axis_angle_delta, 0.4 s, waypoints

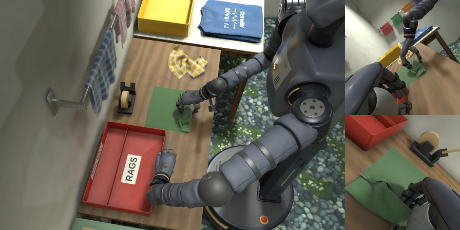R 402 -110 796, 5 0 -100, 100 2 5, 39, tips 15 21 124, 21 76 125, 4 76 125, -12 73 121, -27 75 109. L 450 191 870, -5 -49 -87, 9 86 -50, 11, tips 15 -34 124, 21 -60 125, 4 -60 125, -12 -60 121, -28 -63 110. Base. Camera 427 765 2099, 3 -54 -84, -99 -10 3

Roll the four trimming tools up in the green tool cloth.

right position: 0.0 0.0 -0.1; gripper: 2.1; thumb: 0.1 0.8 -0.1; index: 0.0 -0.5 -0.1; middle: 0.0 -0.3 -0.1; ring: 0.0 -0.3 0.0; little: 0.0 -0.3 0.0
left position: 0.0 0.0 0.0; gripper: 1.1; thumb: 0.0 0.0 0.0; index: 0.0 0.1 0.0; middle: 0.0 0.0 0.0; ring: 0.0 0.0 0.0; little: 0.0 0.0 0.0
